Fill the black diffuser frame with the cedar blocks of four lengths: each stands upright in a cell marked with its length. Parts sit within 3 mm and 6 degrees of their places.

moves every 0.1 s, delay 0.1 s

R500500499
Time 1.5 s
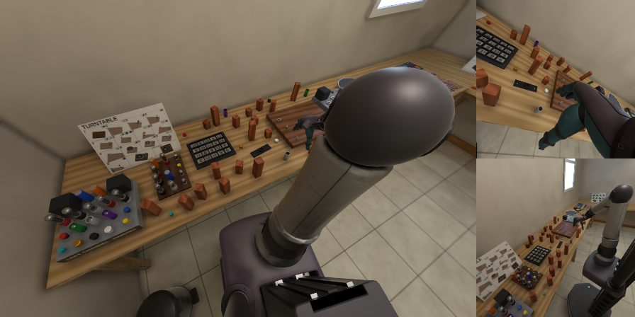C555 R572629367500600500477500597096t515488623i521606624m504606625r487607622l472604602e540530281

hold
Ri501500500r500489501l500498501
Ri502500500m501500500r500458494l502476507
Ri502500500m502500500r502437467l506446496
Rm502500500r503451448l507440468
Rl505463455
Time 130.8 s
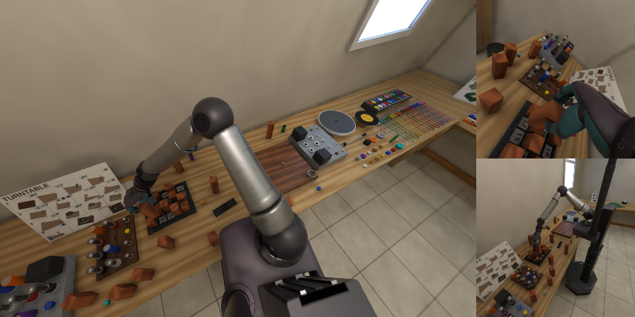C555 R399675305498600500412499452035t515518625i524568625m506568625r490543556l478542551e488564321

hold
hold
hold
R501503498501501500500
R501509497502502500500
R501521497502502500500
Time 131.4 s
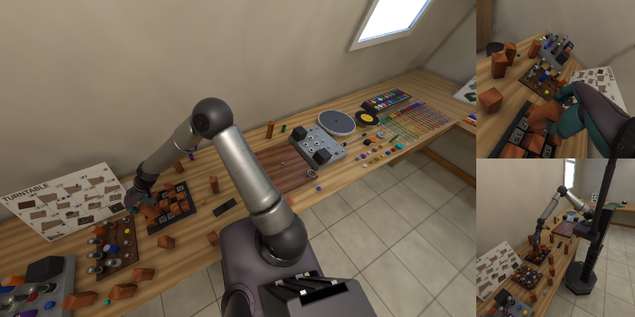C555 R399675305498600500412499452035t514519624i524568625m506568626r490543556l478542551e488565321

R501531498
R502540499
R502543500
R502538499
R501530499
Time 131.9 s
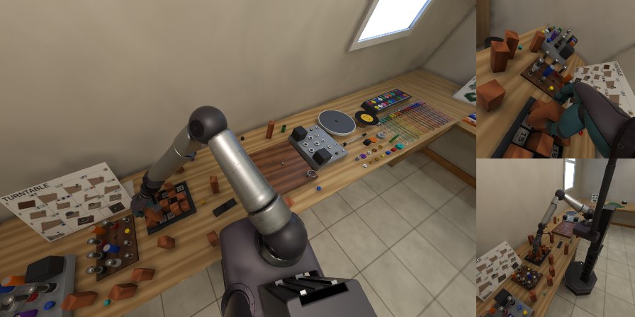C555 R399689304499600502411500454035t514519624i524568625m506568626r490543556l478542551e484572324

R501518499
hold
Rt502521496
hold
hold
R502505500
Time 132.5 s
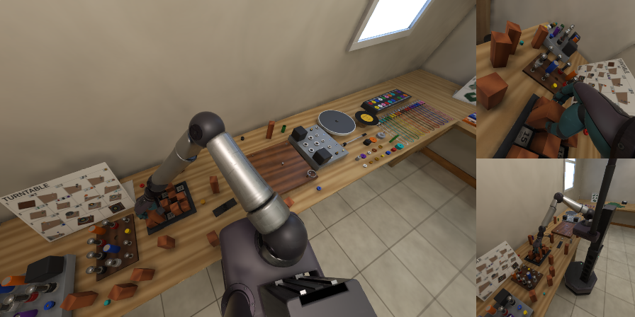C555 R399696304498600502411500454035t514519625i524568625m506568626r490543556l478542551e482579327

R502512500500501501500
R501517500
R501517499
R501511499
hold
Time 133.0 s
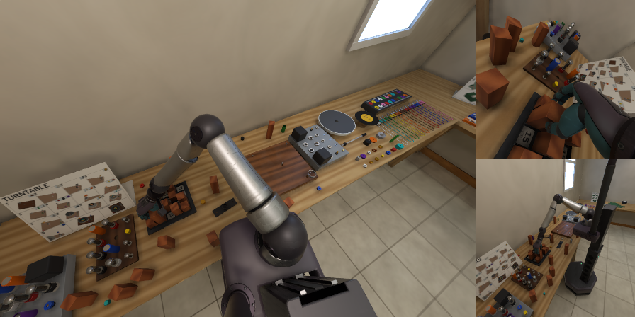C555 R399700304498600502411499455035t514519625i524568625m506568626r490543556l478542551e481583329

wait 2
Rt502516497i499493499m500492498
R501499499t501505499i500498499m500497499
Rt500499500i500501500m500501500
Rt500497500i500503500m500503500
Rt500495500i500505500m500505500
Rt500485499i500518500m500520499r500498504l500499504
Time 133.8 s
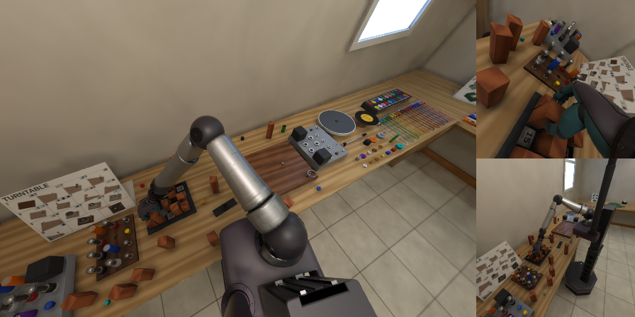C555 R399702304498600502411499455038t514517625i524570625m506570626r490543556l478542551e481584329

Rt500489500i500516500m500517499r500499504l500499503
Rt500494500m500511499r500498507l501498505
Rm500502500l500500503
R501495500r500500503l500500503
R501486500t501501500r500500502l500500502
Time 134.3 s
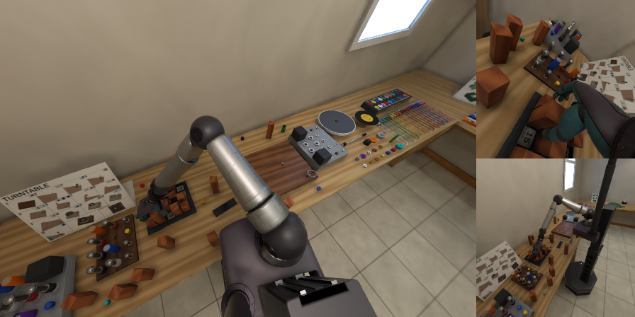C555 R399702304498600502411499455068t514505624i524588625m506588625r490540563l478540556e481584329

R503476496r500500502
R509466486500503500500l500500501
R517466472499506499500r500500501l500500501
R525476457499511499500r500500501
R532490447499513499500
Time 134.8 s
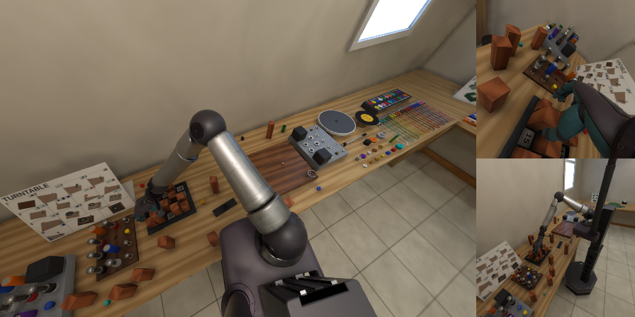C555 R401693301498600502410499457067t515505624i524588625m506588625r490540565l478540558e483575326

R535502441499515499500
R534507444499514499500l501499501e489492482
R529510452499511499500e488500488
R523509466499507499500e490505494
R515507480499504499500
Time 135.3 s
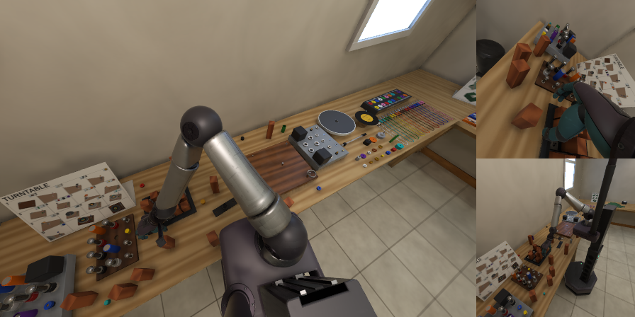C555 R413692280499600501403499474067t515505624i524588625m506588625r490540566l479539559e481568318

hold
hold
hold
hold
hold
R500507499t500505500i500495500m500495500
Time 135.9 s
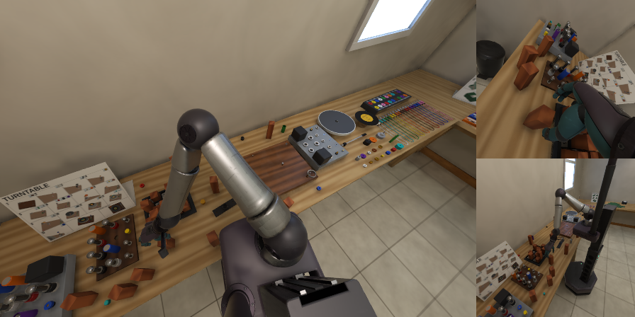C555 R416694275500600500403500478067t515505624i524588625m506588625r490540566l479539560e479569317

R500515498
R500522498t500505500i500495500m500495500
R500525499t500504500i500495500m500495500
R501522499t500504500i500495500m500495500
R502517499t500504500i500495500m500495500
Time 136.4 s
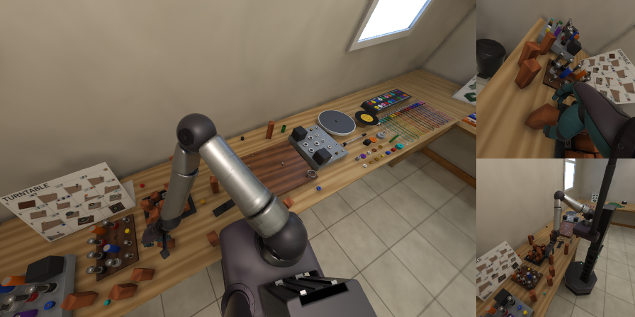C555 R416700275500600500403500477055t515511624i524581625m506582625r490540566l479539560e477575319

R501510500t500504500i500495500m500495500
Rt500504500i500495500m500495500
Rt500504500i500495500m500495500
Rt500504500i500495500m500495500
Rt500504500i500495500m500495500
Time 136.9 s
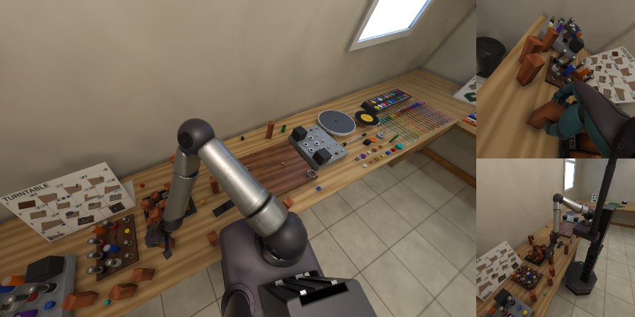C555 R416704275500600500403500477043t515516624i524574625m506574625r490540566l479539560e475580321

Rt499500500i500495500m500495500
Rt500503500i500499500m500499500
Rt501511498i499497499m500496498r500500498l500500498
Rt501519496i499494498m500494497r500500497
Rt501520496i499492498m500492497r500500497l501500497
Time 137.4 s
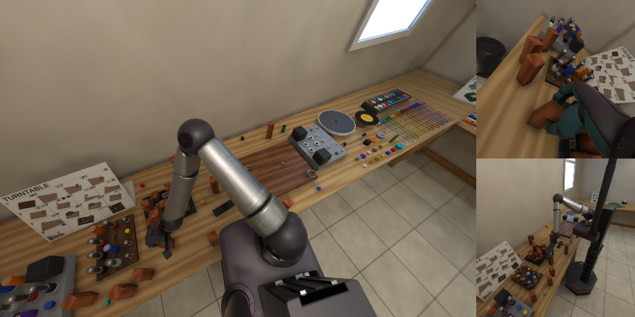C555 R416705275500600500403500477037t515517625i524570626m506570626r490540566l479539560e475580321

Rt501520496i499490498m499490497r500500497
Rr500500497l501501497
R501497499r500500497
R501489499r500500497l500500498
R501478499501499500500r500500497l500500498
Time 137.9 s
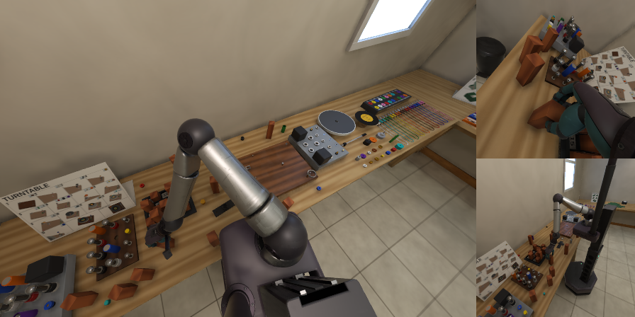C555 R416705275500600500403500477035t515520624i524570625m506570625r490540561l479540555e475580321

R501460501501498500500
R500445504500496500500
R498435511500495500500r500501498l500501499
R496432518500495500500
R493434528500495500500
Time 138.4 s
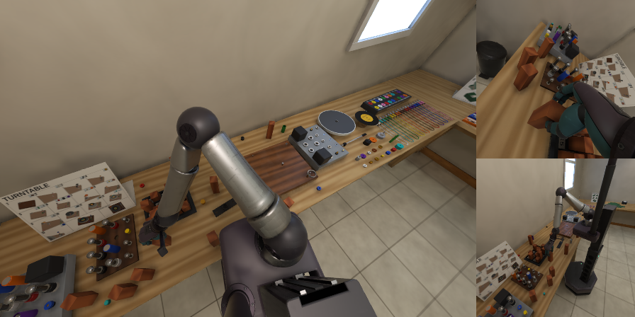C555 R415689276500600500403500474035t515520624i524570625m506570625r490540558l479540552e482564315

R490439537499494500500r499501499l500501499
R487449548499494500500
R484460557500493500500
R482473564500493500500r500502499e510503514
R481483568500493500500e502513520
